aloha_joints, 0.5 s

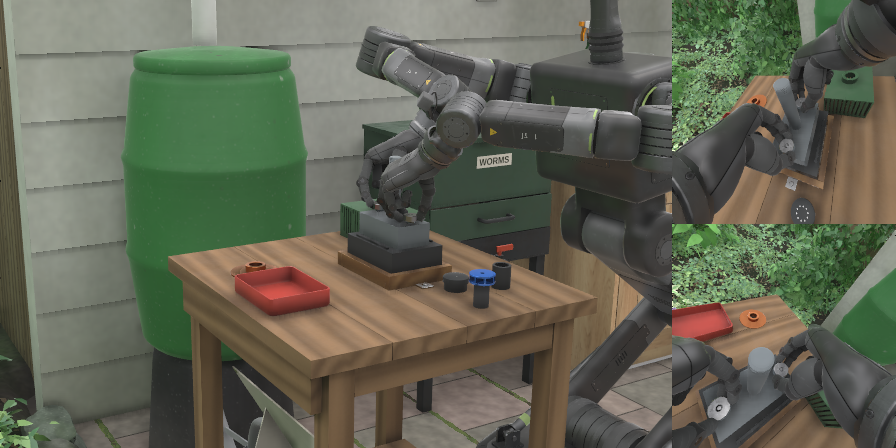R joints 115 19 -103 108 65 -97 148, 531 -51 119, 27 20 -94, 60 -80 0, 18, tips 16 30 124, 24 63 125, 6 64 125, -10 40 63, -21 39 57. L joints 102 37 -90 90 111 -55 3, 532 47 119, -27 -21 -94, -62 78 0, 18, tips 15 -30 124, 24 -62 125, 6 -64 125, -10 -40 64, -21 -39 57. Torso joints 182. Base. Camera 1423 1340 519, -48 -84 -26, -87 50 1
[1.788, 0.653, -1.567, 1.575, 1.930, -0.951, 0.045, 0.19, 0.015, -0.030, 0.124, 0.024, -0.062, 0.125, 0.006, -0.064, 0.125, -0.010, -0.040, 0.064, -0.021, -0.039, 0.057, 2.014, 0.331, -1.799, 1.888, 1.134, -1.690, 2.581, 0.19, 0.016, 0.030, 0.124, 0.024, 0.063, 0.125, 0.006, 0.064, 0.125, -0.010, 0.040, 0.063, -0.021, 0.039, 0.057, 0.182, 0.000, 0.000, 0.000]

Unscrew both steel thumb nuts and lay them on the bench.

[1.963, 0.697, -1.759, 1.923, 1.239, -0.909, 1.315, 0.03, 0.017, -0.041, 0.121, 0.023, -0.056, 0.123, 0.006, -0.057, 0.123, -0.010, -0.041, 0.058, -0.021, -0.039, 0.053, 2.026, 0.587, -1.818, 2.016, 1.018, -1.223, 1.990, 0.04, 0.015, 0.041, 0.122, 0.023, 0.059, 0.124, 0.006, 0.058, 0.123, -0.010, 0.040, 0.058, -0.021, 0.040, 0.054, 0.180, 0.000, 0.000, 0.000]
